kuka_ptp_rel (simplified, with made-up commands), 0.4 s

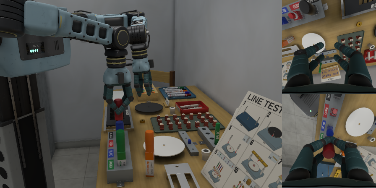R joints 100 16 -106 96 -82 76 -151, 432 -1 214, 0 0 -100, 65 76 0, 0, tips 19 -1 128, 19 7 131, -19 0 127, -19 -6 132. L joints 96 60 -103 125 81 -82 -5, 412 213 211, 10 5 -99, -34 94 1, 25, tips 19 21 131, 19 -20 131, -19 -20 131, -19 21 131. Torso joints 776. Base. Camera 865 -627 487, -47 84 -29, 88 48 -2

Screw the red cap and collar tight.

R: PTP_REL {A1 -1.41, A2 -7.73, A3 1.43, A4 -0.74, A5 -1.16, A6 -0.16, A7 -6.29}
L: PTP_REL {A1 -0.39, A2 2.57, A3 0.87, A4 -2.85, A5 3.06, A6 -0.93, A7 -8.01}
L: GRIP(25.4)
